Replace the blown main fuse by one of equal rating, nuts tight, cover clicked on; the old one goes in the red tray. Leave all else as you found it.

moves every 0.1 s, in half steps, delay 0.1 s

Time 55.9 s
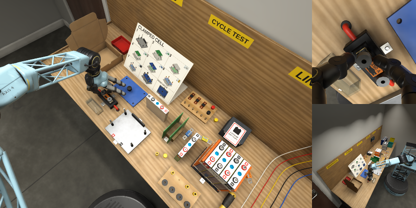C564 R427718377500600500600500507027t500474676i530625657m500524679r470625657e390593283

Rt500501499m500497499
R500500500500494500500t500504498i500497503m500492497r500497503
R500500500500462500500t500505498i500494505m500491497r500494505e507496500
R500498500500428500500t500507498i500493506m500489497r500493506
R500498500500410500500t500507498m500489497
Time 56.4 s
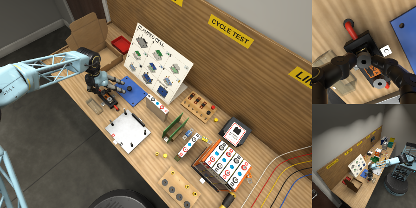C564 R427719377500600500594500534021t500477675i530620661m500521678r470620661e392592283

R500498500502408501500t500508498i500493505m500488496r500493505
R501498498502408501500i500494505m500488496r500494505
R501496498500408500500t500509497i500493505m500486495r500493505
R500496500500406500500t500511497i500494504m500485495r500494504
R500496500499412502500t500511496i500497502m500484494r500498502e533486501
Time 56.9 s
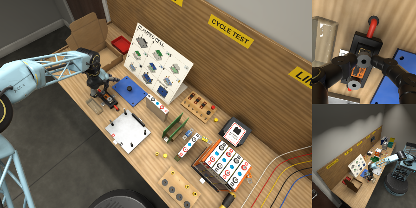C564 R427718377500600500534500594020t500477676i530611668m500520678r470611668e403586283

R501494498499442502500t500512496i500496502m500483494r500496502
R500496500500478500500i500495503m500481493r500496503
Rt500513495m500480492
Rt500512496i500493504m500482493r500495503
Rt500508498i500494503m500488496r500498501
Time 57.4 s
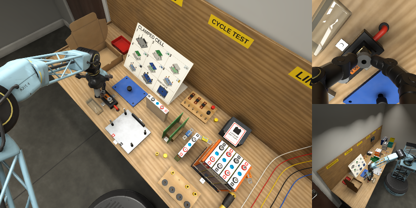C564 R428717377500600500509500600019t500478675i530603673m500520678r470604672e405584283

Rt500506498i500494503m500491497
R498498499i500495502r500498501
R497484501i500495502
R494470501500502500500i500496502r500497502
R477468506500508500500
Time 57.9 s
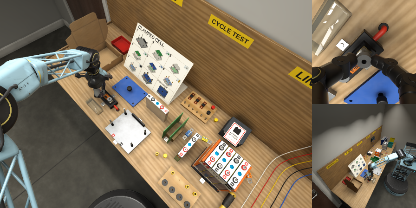C564 R427714377500600500510500600020t500477676i530596676m500521678r470602673e405583282

R453476512500514500500
R427490518498518499500m500489496r500500499
R415500522500522500500t500508497m500487495r500501499
R419520519500522500500t500510496m500485494r500500499
R435540516500518500500t500511496m500482493r500497501
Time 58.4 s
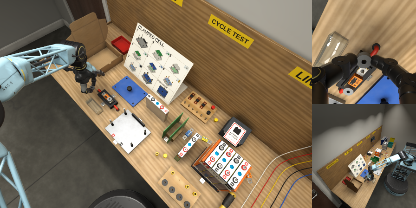C564 R409713382500600500527500596020t500478675i530595676m500521678r470602673e395587281

R458562512500512500500t500512495m500480492r500496502
R475572507500508500500t500511496i500499500m500482493r500494503
R489562502t500512496m500480493
R496544499t500511496m500482493
R501522498502500501500t500509497m500484494r500498501
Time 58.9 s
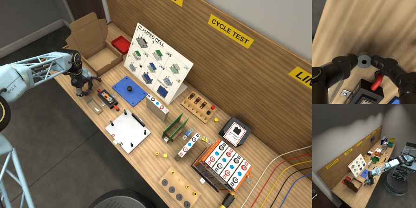C564 R402728384500600499533501594019t500478675i530594677m500520678r470595676e391598286

R500506500t500505499m500490497r500498500
Rt500506498m500489497r500499500
Rt500508498m500487496
Rt500508497m500489496
Rt500503499m500496499
R500500500t500499500m500501500
hold
Rt500499500m500501500
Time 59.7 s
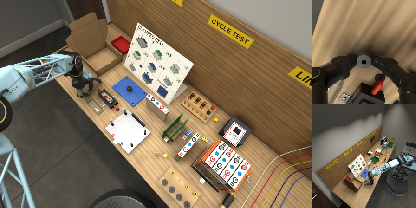C564 R402729384500600500533500594022t500476676i530594676m500522678r470594677e391598286

Rt500499500
R501498498t500497500m500502500
Rt500493500i500509496m500506500r500509496
Ri500517491m500506500r500517491
Rt500496500i500520488r500520488
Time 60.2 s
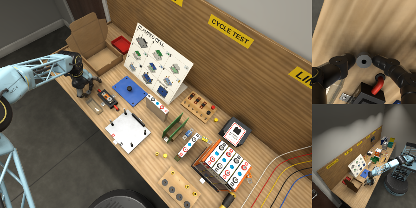C564 R402729384500600500533500594032t500471676i530601673m500527678r470601673e391598286

R500498500t500499500i500516490m500501500r500516490
R500482500t500499500i500514490m500501500r500514490e495494494
R500462500i500511492r500511492e494484488
R505442496500504500500i500507494r500507494
R515432493500510500500r500504496
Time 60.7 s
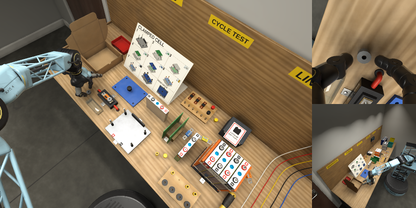C564 R403722383500600500534500594036t500469676i530623658m500529678r470623659e391594284

R532436485500522500500i500502498
R549446475500534500500i500504496
R573464465500550500500
R591478456498562499500
R598492453498568499500
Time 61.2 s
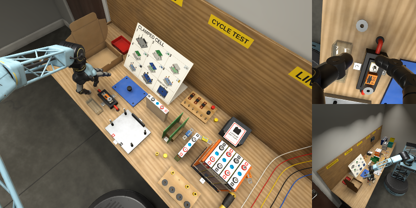C564 R421709375500600500571500570037t500469676i530622659m500529678r470624657e394583278

R595502454498566499500
R582514459498556499500e507496500
R562520470500544500500e504504505
R537530482500528500500
R518536491498512499500
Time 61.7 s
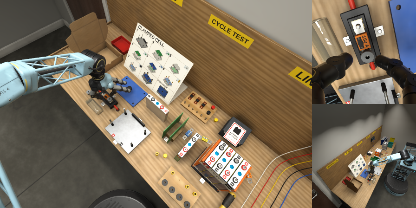C564 R437713367499600501593500537037t500469676i530622659m500529678r470624657e396581278

R507538497498504499500
R500532500
R501518498
hold
hold
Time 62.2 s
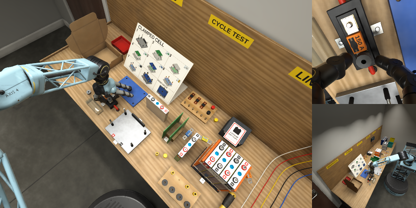C564 R439720366500600500594500535037t500469676i530622659m500529678r470624657e397585280

hold
R497498501500498500500t500503500i500503497m500497500
Rt500507500m500493500
Rt500510500m500490500
Rt500504499i500503497m500494498r500500501
Rt500516495i500500499m500477491r500497503
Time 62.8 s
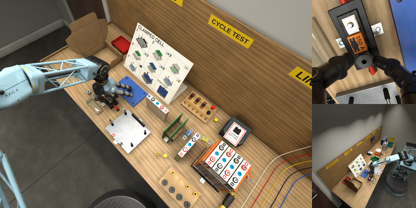C564 R438720366500600500593500536023t500476676i530621660m500522678r470625657e397585280

R500500500500494500500t500527488i500497502m500459478r500493506
R500500500500470500500t500536481i500494504m500448466r500493506
R500498500500442500500i500495504m500449467r500492506
R500498500502430501500t500535481i500496503m500449467r500492506
R500498500502426501500i500498501r500492506
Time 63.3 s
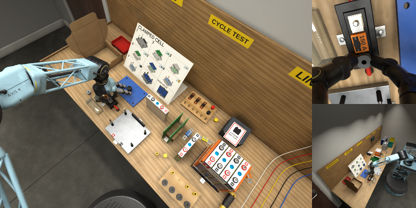C564 R438720366500600500579500561017t500479675i530611669m500519677r470616664e401582280

R500498500500426500500i500498501r500492505
R500498500500430500500r500492505
R500498500499458502500r500492505e517494500
R500498500499486502500r500492505
R500498500i500504497r500492504
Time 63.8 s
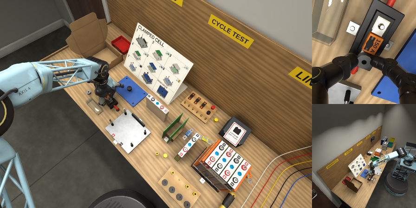C564 R438720366500600500537500593017t500479675i530604673m500519677r470605672e407580280

hold
hold
R500498500500500500500r500496502
Rt500519492i500503498m500471487r500499501
R500498500500502500500t500499500i500501500m500499500r500501500
Rm500500501r500502499
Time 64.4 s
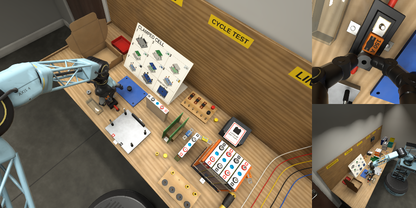C564 R438720366500600500537500593020t500477675i530601675m500521677r470597676e407579280

Rm500501500
R500496500500504500500t500500499
R500488500500512500500t500500499i500502499m500501499r500502499
R500484500500528500500t500497500i500504497m500503500r500505497
R500486500500544500500t500496500m500504499
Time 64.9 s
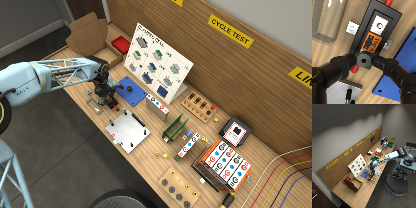C564 R438717366500600500547500588024t500475675i530604673m500523677r470599674e406579279

R498494499500548500500t500497500i500506496m500503500r500509495
R498496499500540500500t500497501i500512492r500514491
R501496498498526499500i500519487m500501501r500517489
R500498500500512500500i500512491m500501501r500514490
Rm500501501r500510492
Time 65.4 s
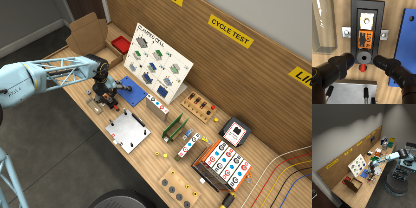C564 R438716366500600500571500570031t500471676i530616665m500526678r470618662e402580279

Ri500505496r500506495
hold
R504502505r500502498
R514508512i500505496
R519512511i500505496
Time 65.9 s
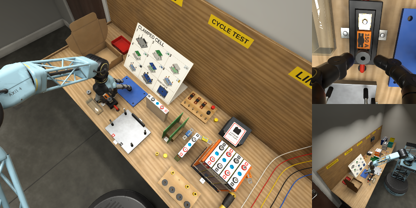C564 R440717367500600500571500570032t500471676i530621661m500527678r470624658e403581280

R522508500
R525504495500500500500
R528506498
R525506505t500504500
R523506513t500506499
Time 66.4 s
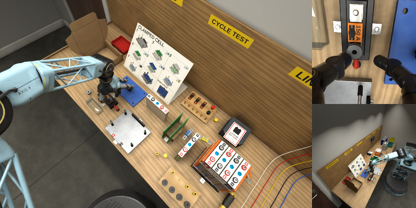C564 R445717367499600500571501570037t500466676i530624657m500527678r470624657e406581281

R521504519
R516504526t500509499
R508504530t500509499
R498502538t500510498
R486500534
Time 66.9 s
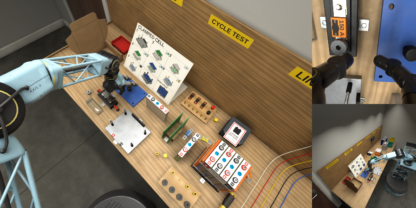C564 R449717373499600499571501571030t500473676i530625657m500527678r470624657e409585284

R479498524t500501500e481516506
R475498512t500497501
R474504499t500496501
R476506489
R477504484t500495501
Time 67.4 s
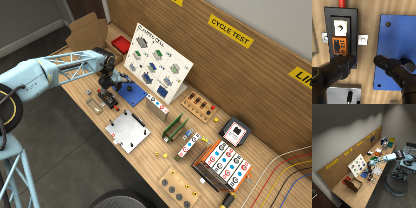C564 R443717376500600500571500570026t500478674i530625657m500527678r470624657e405587284

R479504481t500491502
R483504476t500487503
R492504470t500485504
R501506467t500483504
R513506470t500486504
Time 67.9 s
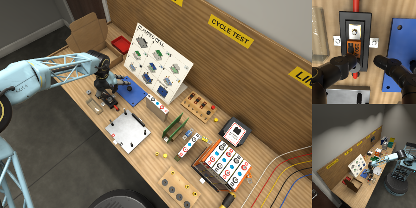C564 R439717371499600501572500570032t500472675i530625657m500527678r470624657e403583281

R517506475t500490503
R520506482
R524502490t500499500
R523500499t500505499
R522498503t500508498
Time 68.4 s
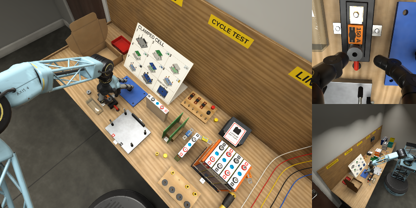C564 R444718367499600500571500570042t500461678i530625657m500527678r470624657e405582281

R520498509t500511498
R519500518t500512497
R515498527t500514497
R512494535t500516496
R501494542t500517496
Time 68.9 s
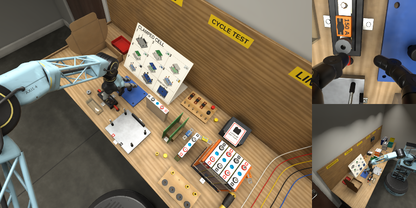C564 R450717370500600499570501571036t500468676i530625657m500527678r470624657e409584283

R486498539t500512497
R479500524t500502500
R475500512t500495502
R471502500t500493502
R472504491
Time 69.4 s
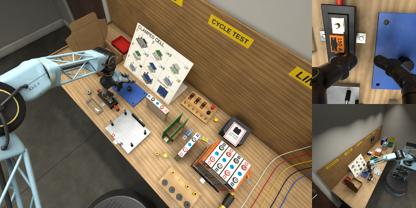C564 R444717376500600500571500570028t500476675i530625657m500527678r470624657e406587285

R477504484t500495501
R480504479t500492502
R486504474t500489503
R494504469t500488504
R503506468t500487504
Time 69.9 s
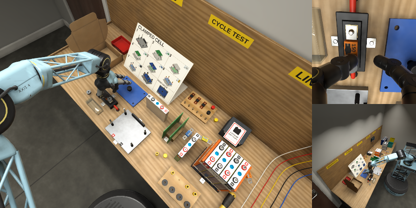C564 R439717372499600501572500570028t500475674i530625657m500527678r470624657e403584282

R510506471t500488503
R519508476t500491502
R521506483
R509498487t500500501
R484492491t500503500
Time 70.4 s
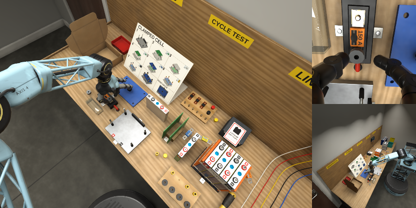C564 R442717367499600500571500570041t500463678i530625657m500527678r470624657e405581280

R473492494t500506499
R483496496t500507498
hold
hold
R494500515e492516509
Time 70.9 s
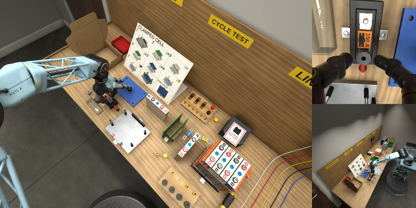C564 R438716366500600500571500570034t500470676i530625657m500527678r470624657e402580279

R492502533e491526516
R496504541
R509502536
R522502525
R528506509
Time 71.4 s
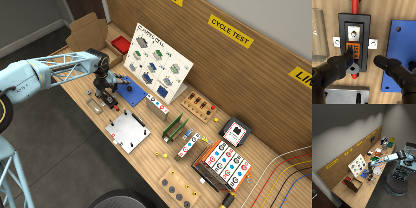C564 R440717375500600500571500570034t500470676i530625657m500527678r470624657e403586283

R516504499
R501504488
R494504481t500501500
R494502477t500499501
R499502473
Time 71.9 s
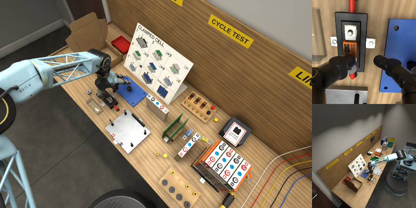C564 R439717373499600500572500570029t500474675i530625657m500527678r470624657e403585282

R505504472t500496502
R513504475t500495502
R518506478
R521508483t500497501
R523508487
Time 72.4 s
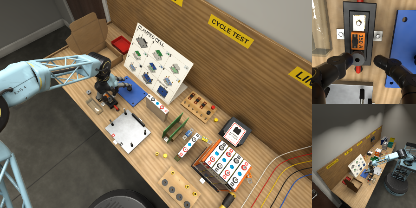C564 R441716368499600500571501570035t500468677i530625657m500527678r470624657e404581280

R525506493t500501500
R524504500t500503500
R523502506t500505499
R520502514t500507499
R516504519t500509498
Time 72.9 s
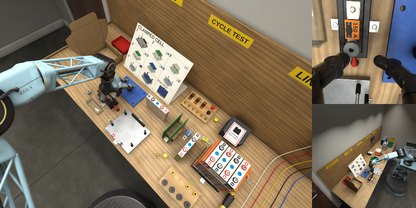C564 R446717367499600499571501570041t500463677i530625657m500527678r470624657e407582281

R513504523t500512498
R511502530t500514497
R505500535t500515497
R492500536
R485498529t500505499
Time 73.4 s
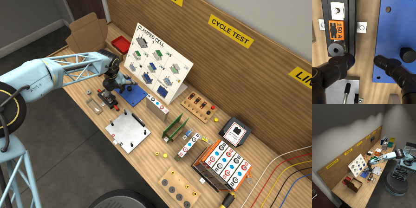C564 R448717374499600499571501571028t500476675i530625657m500527678r470624657e409586285

R480498518t500497501
R477500506t500494501
R473502496
R476504489
R480506486t500495501
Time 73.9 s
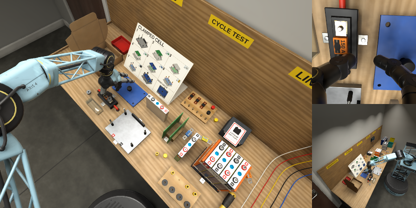C564 R443716376500600500571500570027t500476674i530625657m500527678r470624657e406586284

R482506483t500493502
R486504478t500490503
R491504474t500488504
R498504472t500487504
R505504472t500488504
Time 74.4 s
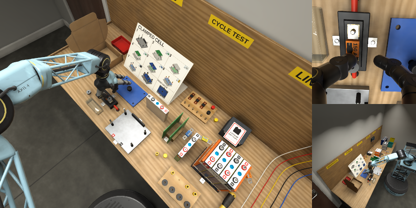C564 R439716372499600501572500570031t500472675i530625657m500527678r470624657e403583281

R510506475
R514504480
R520502485t500499500
R517498490t500502499
R493496493t500503499e486498495
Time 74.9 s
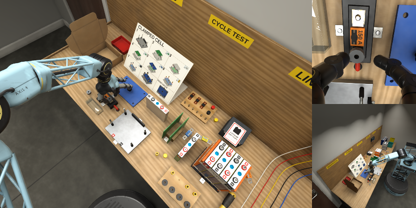C564 R442717367499600500571500570040t500464678i530625657m500527678r470624657e405581280

R471496492t500505499e475498490
R475498495t500505499e481498492
Rt500505499e492498497
R500500500t500504499
hold
